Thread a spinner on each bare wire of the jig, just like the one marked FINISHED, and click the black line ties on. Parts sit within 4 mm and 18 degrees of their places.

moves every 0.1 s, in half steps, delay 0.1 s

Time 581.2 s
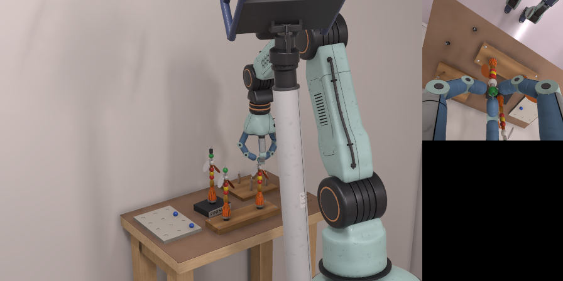C522 R528697697501600499418500443021t500482632i516509632m484509632e557590627

R505456519
R515456543
R529490554
R546538549
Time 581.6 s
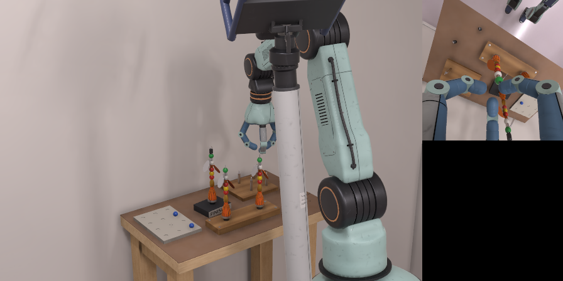C522 R530688703500600499418500443021t500482632i516509632m484509632e557591630

R553572532
R554584516
R548588503
R545590496
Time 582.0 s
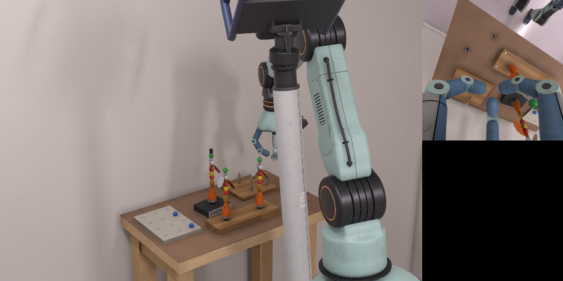C522 R541704709500600498418499443021t500482632i516509632m484509632e558595639

R543590489
R542588481
R536576472
R529564465
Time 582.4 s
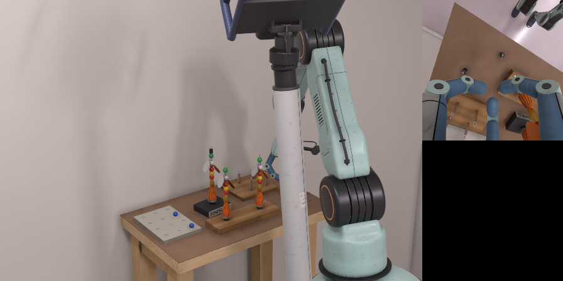C522 R550723705500600498418499443021t500482632i516509632m484509632e559599646

R519544465
R509524471
R503510482
R501504492
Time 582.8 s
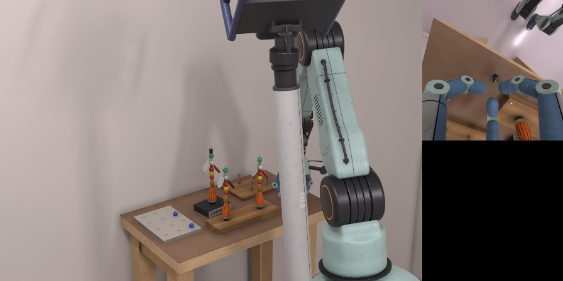C522 R554731699500600499418500443021t500482632i516509632m484509632e559599647

hold
R500500500
Rt500501500i499500500m501500500
R500508500t500502500i498499499m502499499
R500520500t500501500i499500500m501500500
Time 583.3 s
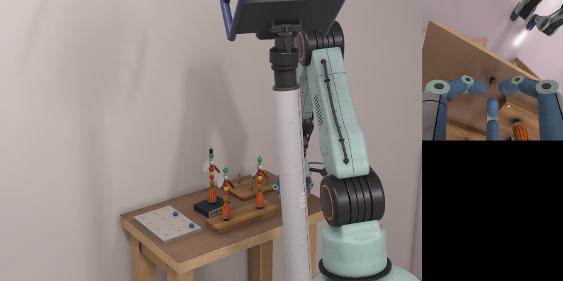C522 R554732698500600499418500443020t500482632i516509632m485509632e559599647

R500528500
R500530500
R500524500
R500518500
